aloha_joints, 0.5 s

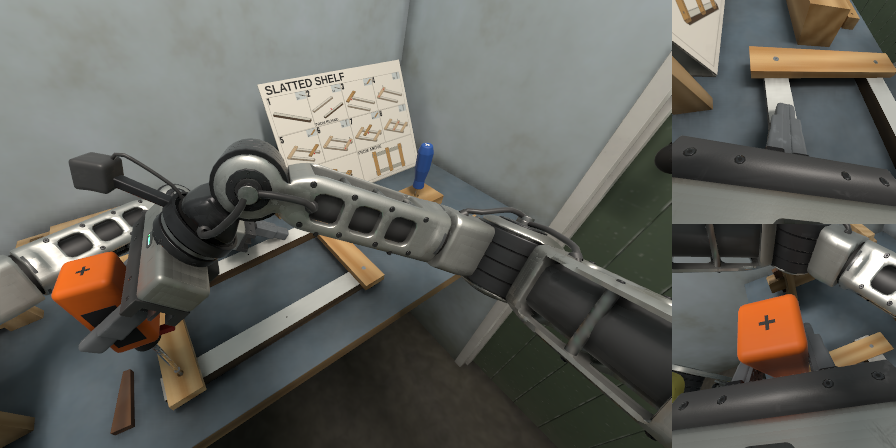R joints 65 1 -69 102 -95 61 -20, 280 217 200, -27 77 -57, 94 34 0, 42. L joints 58 37 -71 72 -63 47 -67, 558 85 37, 21 -80 -57, -97 -25 0, 0. Torso joints 378. Base. Camera 122 -6 457, 74 -5 -68, -6 -100 0
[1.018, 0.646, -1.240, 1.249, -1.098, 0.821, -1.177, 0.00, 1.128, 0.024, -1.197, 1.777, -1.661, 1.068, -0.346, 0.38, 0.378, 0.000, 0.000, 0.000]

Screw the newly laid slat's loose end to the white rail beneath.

[1.019, 0.643, -1.244, 1.242, -1.100, 0.825, -1.174, 0.00, 1.115, 0.028, -1.210, 1.770, -1.669, 1.063, -0.354, 0.01, 0.377, 0.000, 0.000, 0.000]
